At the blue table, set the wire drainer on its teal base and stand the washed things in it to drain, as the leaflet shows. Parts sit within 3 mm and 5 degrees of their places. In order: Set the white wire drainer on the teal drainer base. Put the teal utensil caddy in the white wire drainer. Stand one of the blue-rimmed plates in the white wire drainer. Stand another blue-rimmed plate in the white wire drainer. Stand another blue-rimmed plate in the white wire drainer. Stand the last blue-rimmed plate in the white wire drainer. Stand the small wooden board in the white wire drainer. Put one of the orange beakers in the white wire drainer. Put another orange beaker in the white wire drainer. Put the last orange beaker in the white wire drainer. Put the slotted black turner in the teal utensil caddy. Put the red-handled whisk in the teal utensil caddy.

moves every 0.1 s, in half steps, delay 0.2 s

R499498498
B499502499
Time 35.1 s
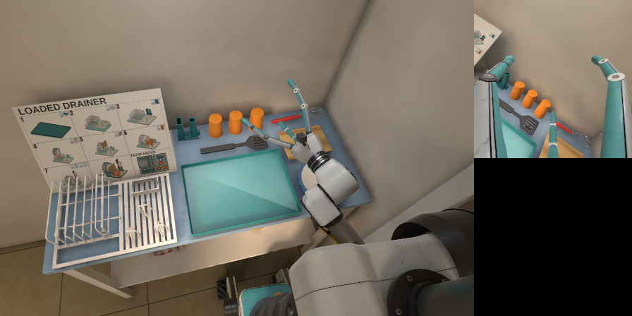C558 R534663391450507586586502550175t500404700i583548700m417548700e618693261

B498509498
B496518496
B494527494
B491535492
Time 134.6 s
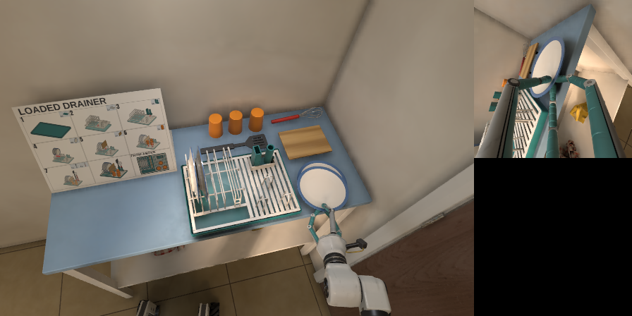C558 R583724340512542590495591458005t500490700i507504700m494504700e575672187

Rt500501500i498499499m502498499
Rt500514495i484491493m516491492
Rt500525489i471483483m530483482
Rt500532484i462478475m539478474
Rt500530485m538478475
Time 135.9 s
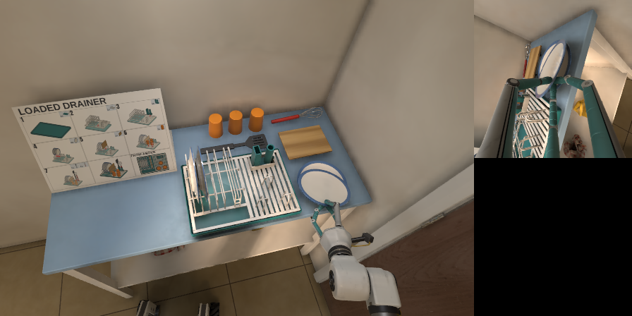C558 R582711340511551585482585451000t500493698i504502698m497502699e578667190

R415380514471524538500e552450601
R403392518471524538500e551446620
R393402521471524538500
R387410522471524538500
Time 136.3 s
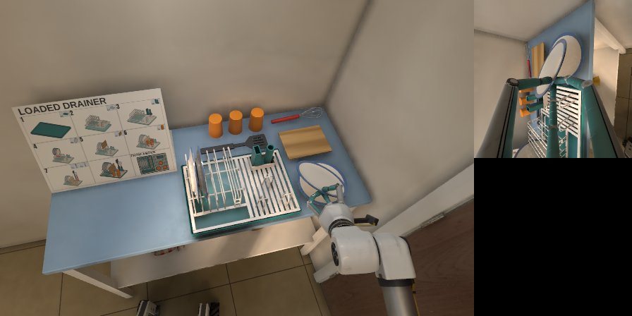C558 R571691341509567574457569442000t500493698i504502698m497502699e586660206

R382418520471522538500
R380424521471522538500
R377430521471522538500
R378432522471524538500
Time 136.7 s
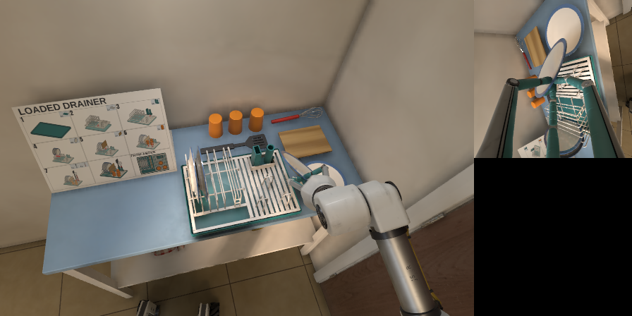C558 R552678344501580560436547439000t500493698i504502698m497502699e591647230

R375436521471524538500i463479477
R375440521472524540500
R375444521472522540500e474442596
R375446521472522540500e469444589
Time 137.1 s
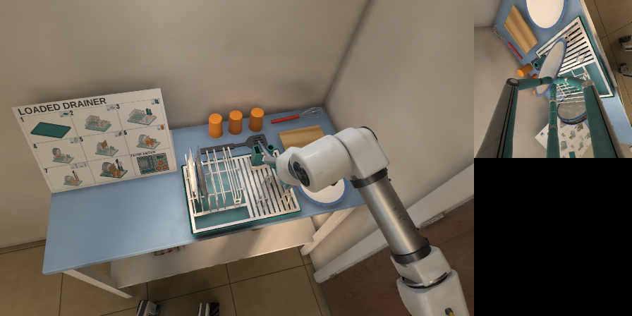C558 R531668347490588546420520443000t500493698i503502698m497502699e589634252

R374450522473522539500e465446582
R373454521472524537500e462456582
R381466519474522537500e465472571
R395480516478518530500e472486558
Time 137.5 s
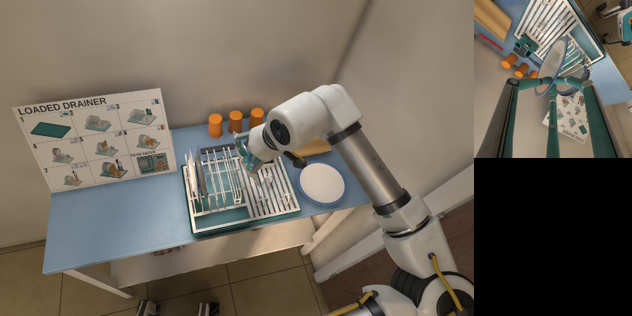C558 R509660350474591533412492453000t500493698i503502698m497502699e582624268

R421500513485512524500e483498536
R447516508491508516500
R471522502
R487516498
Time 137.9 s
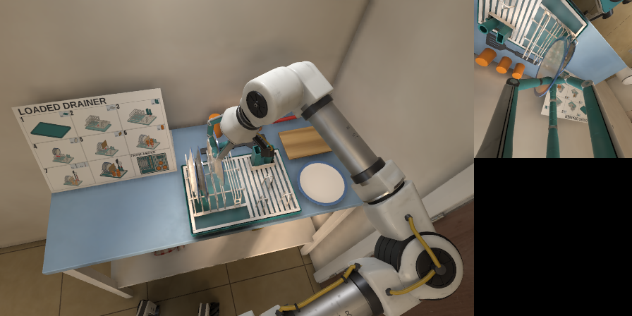C558 R491657352463590524411472465000t500493698i503502698m497502699e578622276

hold
hold
hold
hold
